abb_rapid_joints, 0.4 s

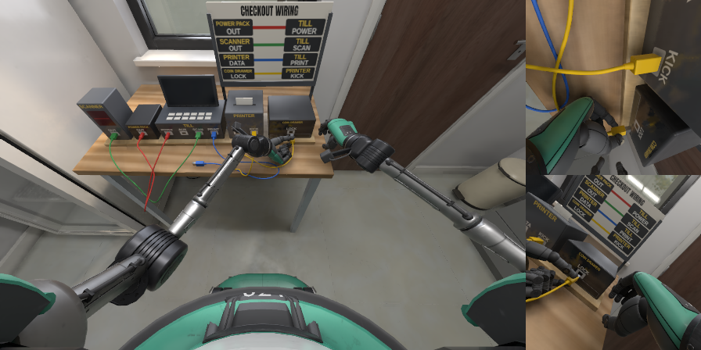R joints 23 52 -35 111 6 -37 51, 575 -212 880, 49 9 -87, 85 15 50, 31, tips 15 24 125, 21 69 125, 4 70 125, -12 70 121, -28 71 109. L joints 32 2 -33 78 40 -52 151, 597 -104 848, 57 -82 -1, 2 1 100, 3, tips 15 -34 124, 16 -59 126, 7 -44 66, -10 -42 59, -22 -40 54. Torso joints 261. Base. Head 0 49. Camera 123 0 1304, 58 0 -82, 0 -100 0
T_ROB_R: MoveAbsJ [22.8,52.3,-34.6,111.5,6.1,-36.9,51.1], vmax, fine, tool0;
T_ROB_R: g_MoveTo 30.6;
T_ROB_R: Set_thumb [15.0,23.9,124.6];
T_ROB_R: Set_index [20.6,69.3,125.4];
T_ROB_R: Set_middle [3.7,69.7,125.5];
T_ROB_R: Set_ring [-12.3,69.9,121.4];
T_ROB_R: Set_little [-27.6,71.5,109.4];
T_ROB_L: MoveAbsJ [32.4,1.7,-32.6,77.9,39.6,-52.1,150.8], vmax, fine, tool0;
T_ROB_L: g_MoveTo 2.5;
T_ROB_L: Set_thumb [15.0,-34.2,124.5];
T_ROB_L: Set_index [15.8,-59.3,126.0];
T_ROB_L: Set_middle [6.5,-44.2,66.3];
T_ROB_L: Set_ring [-10.1,-41.9,58.7];
T_ROB_L: Set_little [-21.7,-40.3,53.6];
Set_torso [261.3];
Set_base [0.0,0.0,0.0];
Set_head [-0.1,48.6];

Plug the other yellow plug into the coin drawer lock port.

T_ROB_R: g_MoveTo 30.7;
T_ROB_R: Set_thumb [15.1,23.8,124.6];
T_ROB_R: Set_index [20.5,69.8,125.4];
T_ROB_R: Set_ring [-12.2,69.3,121.3];
T_ROB_R: Set_little [-27.6,71.7,109.4];
T_ROB_L: MoveAbsJ [34.9,0.7,-31.9,75.1,40.9,-54.3,151.3], vmax, fine, tool0;
T_ROB_L: g_MoveTo 0.5;
T_ROB_L: Set_thumb [15.5,-40.3,122.7];
T_ROB_L: Set_index [16.7,-52.9,123.9];
T_ROB_L: Set_middle [6.5,-44.3,66.9];
T_ROB_L: Set_ring [-9.9,-41.7,58.3];
T_ROB_L: Set_little [-21.5,-40.3,53.4];
Set_base [-0.1,0.0,0.0];
Set_head [-0.2,48.6];
